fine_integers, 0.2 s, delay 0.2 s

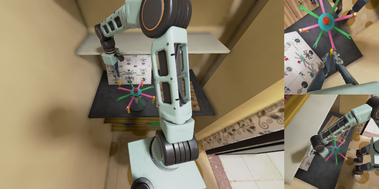R 537 175 288, 0 -1 -100, -84 54 -1, 13. Camera -8 119 753, 59 -13 -80, -22 -98 0
53728,17489,28815,15061,-27520,137,1255

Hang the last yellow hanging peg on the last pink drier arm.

54659,20251,22180,15107,-27599,111,873
